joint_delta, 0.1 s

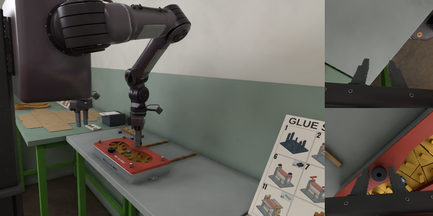R joints 101 -9 -127 91 -51 11 -133, 394 69 65, 0 0 -100, -62 -79 0, 38. L joints 95 103 -117 129 -73 -15 -126, 267 391 92, 1 0 -100, -87 -49 -1, 38. Torso joints 823. Base. Camera -119 -737 399, 61 77 -19, 79 -62 3

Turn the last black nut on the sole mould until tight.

R520487480505526516357462 L501501502501498501501500
